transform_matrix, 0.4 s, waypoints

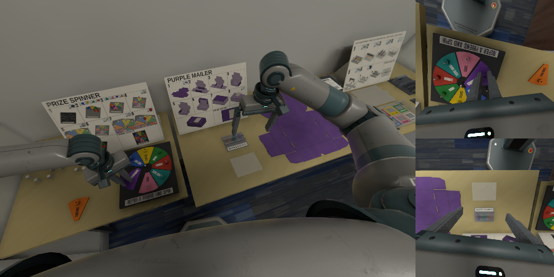R 462 -243 1019, 0 0 -100, 0 100 0, 128. L 389 282 884, 0 0 -100, -48 88 0, 16. Base. Camera 125 -12 1518, 55 -9 -83, -17 -99 0
right matrix: -1.000 0.000 -0.002 0.462 0.000 1.000 0.000 -0.243 0.002 0.000 -1.000 1.019; gripper: 0.128
left matrix: -0.876 -0.483 -0.004 0.389 -0.483 0.876 0.002 0.282 0.003 0.004 -1.000 0.884; gripper: 0.016
base: 0.000 0.000 0.000

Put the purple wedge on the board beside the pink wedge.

left matrix: -0.871 -0.491 -0.005 0.390 -0.491 0.871 0.000 0.280 0.004 0.003 -1.000 0.877; gripper: 0.000
